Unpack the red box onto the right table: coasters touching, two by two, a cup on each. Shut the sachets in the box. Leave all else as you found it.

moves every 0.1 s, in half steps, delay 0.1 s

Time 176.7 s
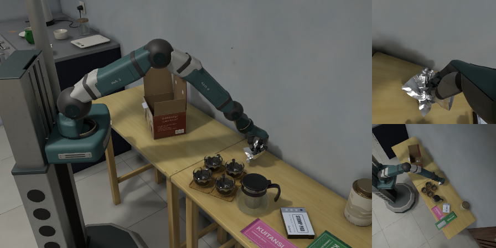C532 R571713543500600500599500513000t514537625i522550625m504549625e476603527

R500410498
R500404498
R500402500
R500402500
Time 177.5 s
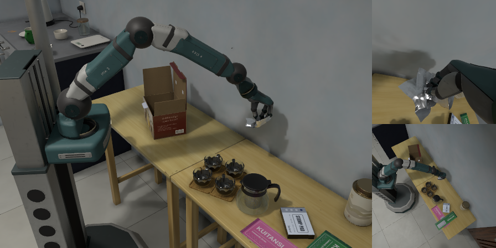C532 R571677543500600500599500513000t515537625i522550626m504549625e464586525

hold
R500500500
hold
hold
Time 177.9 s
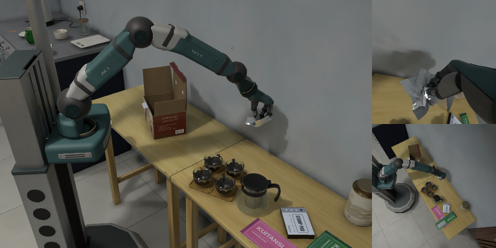C532 R571676543500600500599500513000t515538625i522550626m504549625e464586525

R452482517500496500500
R404462533500492502500
R377450542500490502500
R379452540500488502500
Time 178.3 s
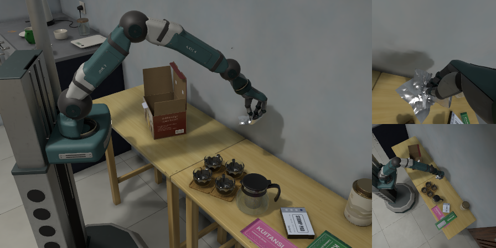C532 R562673546500600500599500516000t515538625i522550626m504549625e456579526

R381456540500488504500
R377454540500488504500
R375452540500486504500
R376452536500486504500
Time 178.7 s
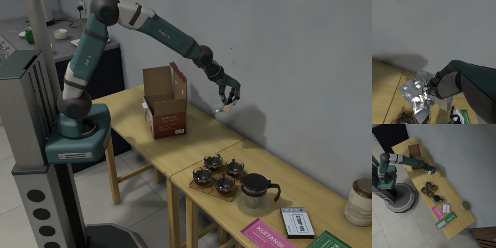C532 R537663554499600500597501524000t515538625i522550626m504549625e436567525

R376454534499484506500
R374452532499484506500
R374452530500484504500
R376454532500482504500
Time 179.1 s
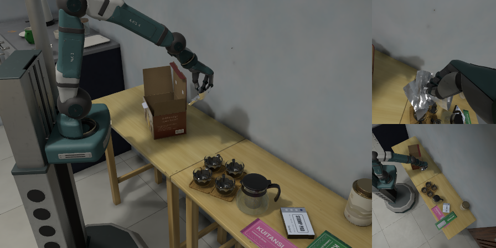C532 R511653560497600499594503534000t515538625i522551626m504548625e412560521

R381458546497476506500
R389464567497470506500
R406474591500464504500
R422484613500462504500
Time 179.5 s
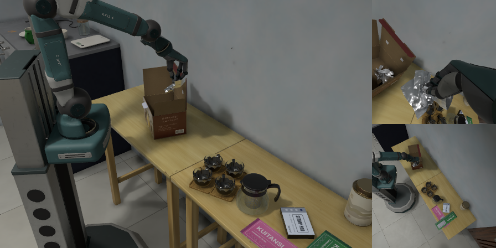C532 R487645568496600497587505549000t515538625i522551626m504548625e394561512

R439492627500462504500
R448498635500464504500
R450500638500466502500
R452506636500470502500
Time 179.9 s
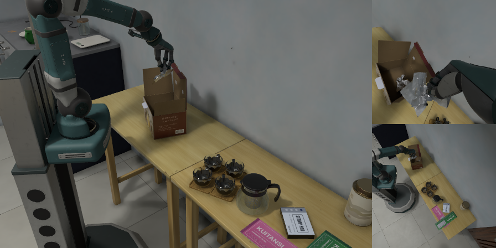C532 R475642591496600494571507570000t516538625i523551626m504548625e399560513

R457530622500476504500
R467560605497480506500
R483592569493488505500
R497614534493496505500
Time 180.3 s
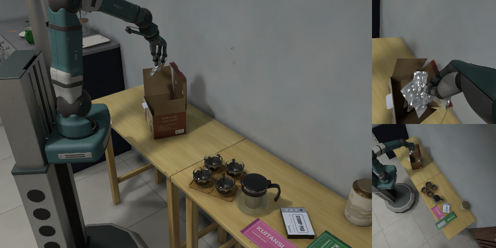C532 R467648615495599491557510582000t516538625i523551626m504548625e410561527

R505624511493502505500
R510622505493502505500
R510614503493502505500
R508604501496502504500
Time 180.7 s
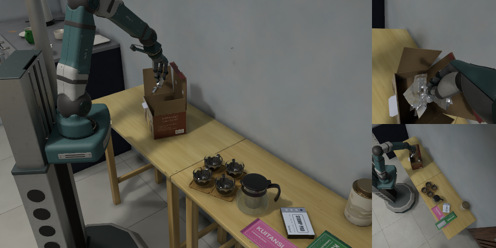C532 R468673619490599486555517582000t516538625i523551626m504548625e419565541

R506590499
R504578500
R502570500
R502568500
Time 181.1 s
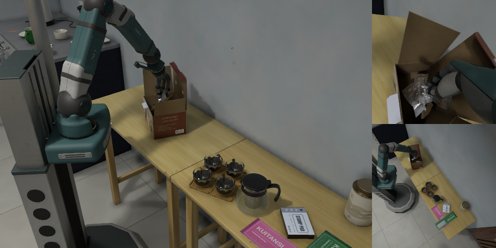C532 R469692620489598483556520581000t516538625i523551626m504548625e427571552

R502570500
R502564500
R502540500
R500514498
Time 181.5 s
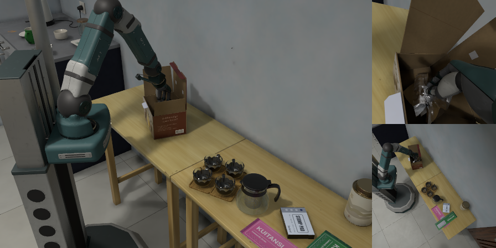C532 R470707620489598483556520581000t516538625i523552626m504548625e433578560

hold
hold
hold
hold
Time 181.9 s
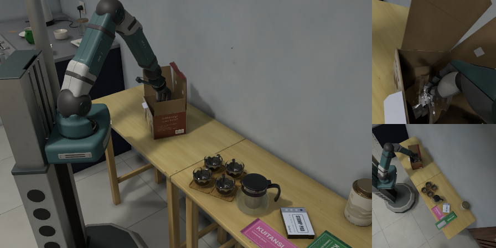C532 R470708620489598484556520581000t517538625i523552626m504548625e434579561

R500500500
hold
hold
Rt499508497i498494498m500504501
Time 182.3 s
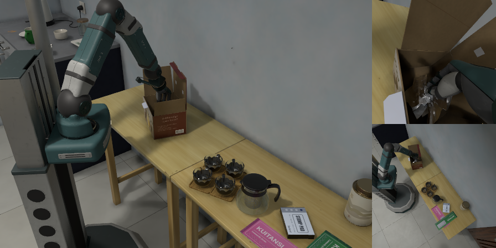C532 R470708620489598484556520581000t517538625i523553626m504547625e434579561

Rt498489500i499513501m500517502
Rt498473500i499529500m500536502
Rt499469500i499529500m500529501
Rt500479499i499518498m500516498
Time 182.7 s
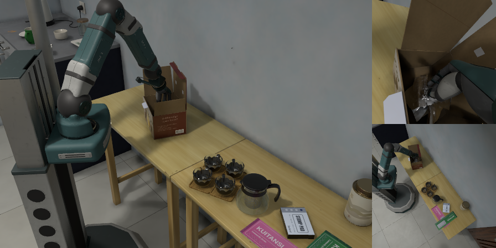C532 R470708620489598484556520581020t515529625i522564627m504565627e434579561

Ri500510498m500508498
Ri500505499
Rm500504500
hold
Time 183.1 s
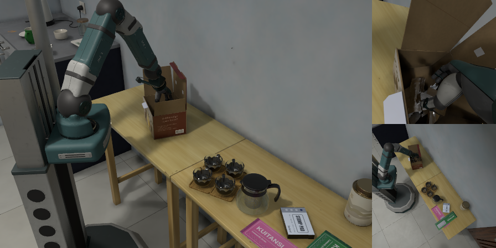C532 R470708620489598484556520581061t515508624i521585625m504584625e434579561

hold
hold
hold
hold
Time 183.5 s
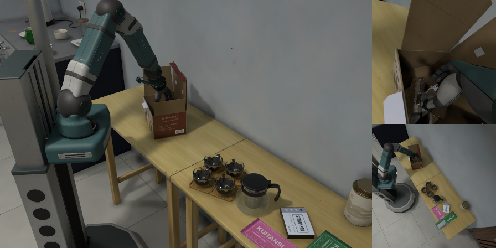C532 R470708620489598484556520581062t515508624i521585625m504585625e434579561

hold
hold
Rt500498501i499503501m500495499
Rt500492501i498510501m500479490
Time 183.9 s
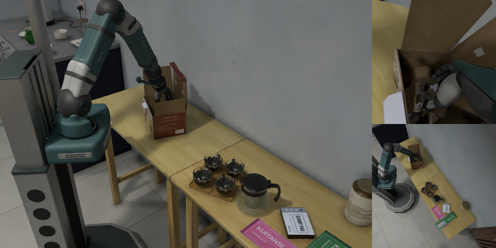C532 R470708620489598484556520581062t515508624i521585625m504585625e434579561

Rt500485500i496515499m501465472
Rt500484498i495515497m502467457
Rt500488498i496510498m502481465
hold
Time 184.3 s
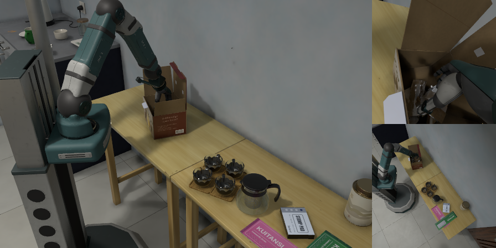C532 R470708620489598484556520581066t515494624i517600625m505550597e434579561

Rm500498493
Rm500499495
Rm500500496
R500482500t500512502i500484501
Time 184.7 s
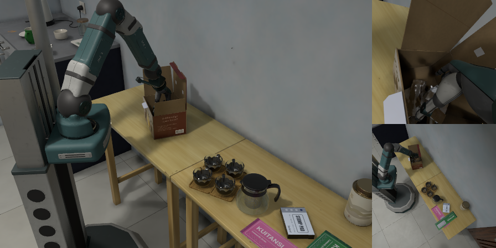C532 R470708620489598484556520581072t515488623i515605624m506543577e434579561

R500454500i500484500
R500430500t500513501i500486496
R498422498t500509497i500493493
R495418493504500496500t500509491i500496492
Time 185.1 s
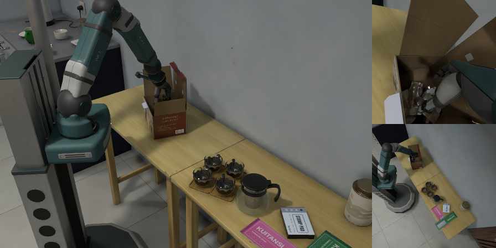C532 R470700620489598484556519581051t515500625i515588624m506544574e431575557

R487410489511500493500t500508490i500496493
R480404476517500490500t500503494i500498495
R474404463520500486500t500502497i500499500
R472414443520502486500t500504499i500497500m500500499
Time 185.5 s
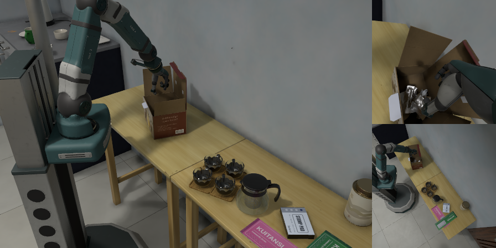C532 R467682617494599491557511582037t515510616i515582614m506544574e421566543

R468428418515504489500t499501497i500500499m500499500
R468446400511508493500t500500497m500499500
R471456393507512495500m500500501
R489462408507514495500i500501500m500501500
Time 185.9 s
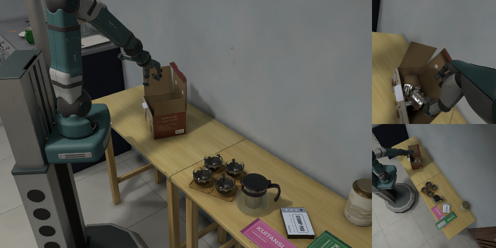C532 R461666602503600503559496580035t515512613i515582613m506543574e405560520

R516464439505514494500
R527472469502512496500
R522488486
R509496495
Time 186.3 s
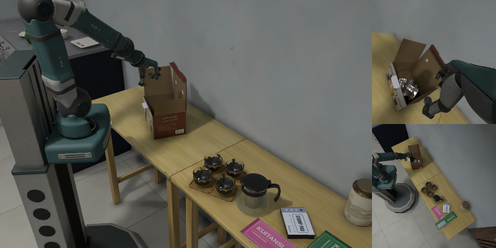C532 R462659589507599508566490574036t515512612i515582613m506544574e393561506

hold
hold
hold
B495500495
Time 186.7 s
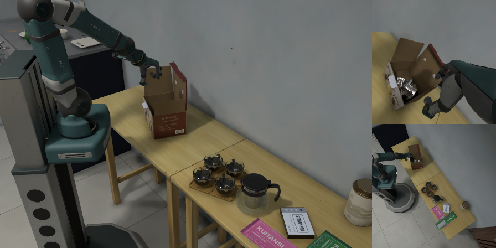C532 R463658588507599507567490574036t515512612i515582613m506544574e393561506

B483500481
R498500498 B467501462
B453502446
B446503439
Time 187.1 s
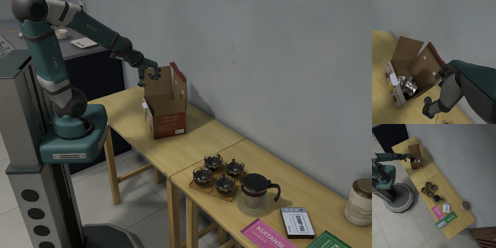C532 R460659584507600507571490570036t515512612i515582613m506544574e386561505

B446503440
R502500500500502500500 B453503447
B465502461
R504500500500500500500 B482501481
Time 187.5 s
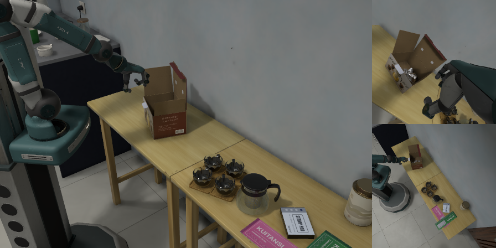C532 R448658571508599506582490557036t515512612i515582613m506544574e362561506

hold
R504502500
hold
hold
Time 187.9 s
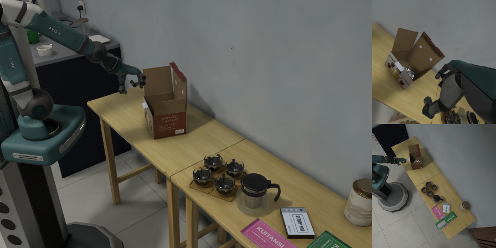C532 R446658568508599505583490554036t515512612i515582613m506544574e357561506

hold
hold
R527516507509506495500
R555534516517514488500
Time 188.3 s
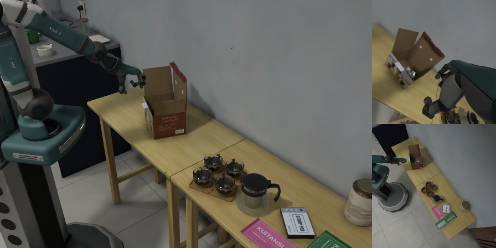C532 R446658568509599505583490554036t515512612i515582613m506544574e357561507

R572546519520516486500
R573544517520516486500
R571542517522514484500
R571542517522514484500
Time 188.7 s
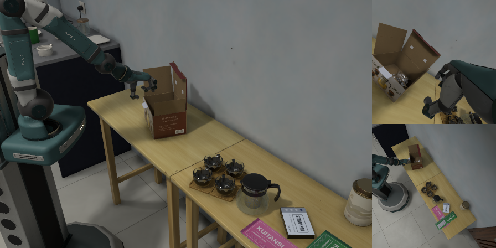C532 R459666573518597516587477544037t515511612i515582613m506544574e373560516

R573544517522514484500
R567542515522512484500
R541526508
R516510502
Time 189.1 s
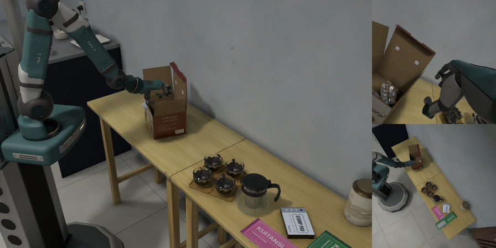C532 R474675577530591529587462531037t515511612i515582613m506544574e393564527

hold
hold
hold
hold
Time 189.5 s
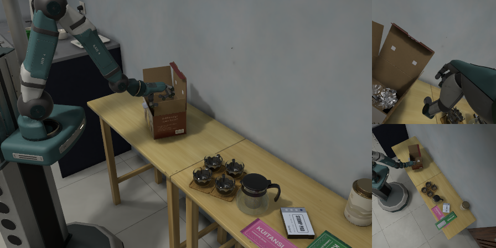C532 R476676577532590530587460529037t515511612i515582613m506544574e396565528

hold
hold
hold
hold
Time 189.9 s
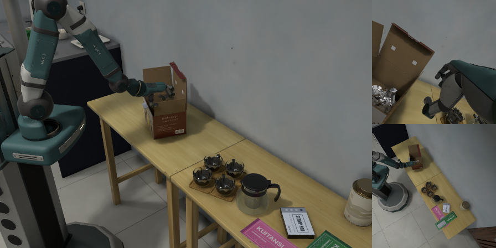C532 R476676577532590530587460529037t515511612i515582613m506544574e396565528

hold
hold
hold
hold
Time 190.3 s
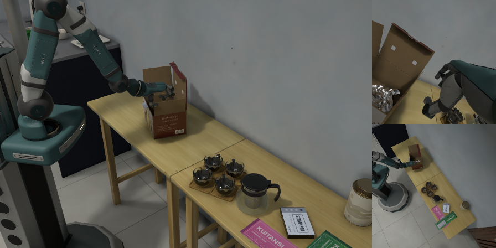C532 R476676577532590530587460529037t515511612i515582613m506544574e396565528

hold
hold
hold
hold
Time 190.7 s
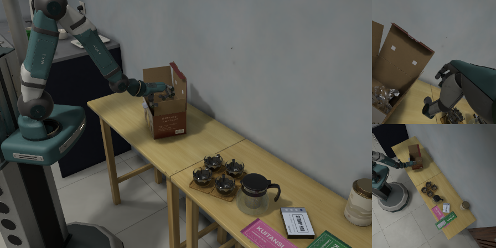C532 R476676577532590530587460529037t515511612i515582613m506544574e396565528

hold
hold
hold
hold
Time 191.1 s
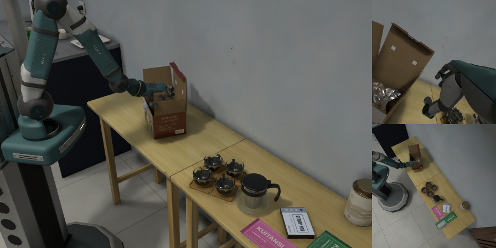C532 R476676577532590530587460529037t515511612i515582613m506544574e396565528

hold
hold
hold
hold
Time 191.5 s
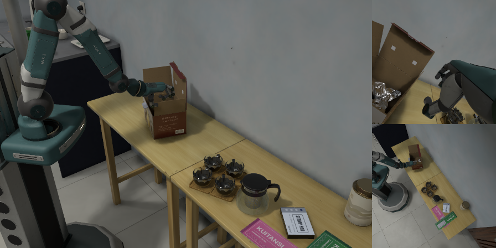C532 R476676577532590530587460529037t515511612i515582613m506544574e396565528

hold
hold
hold
hold
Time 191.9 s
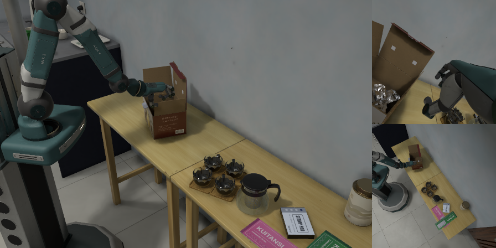C532 R476676577532590530587460529037t515511612i515582613m506544574e396565528

hold
hold
hold
hold
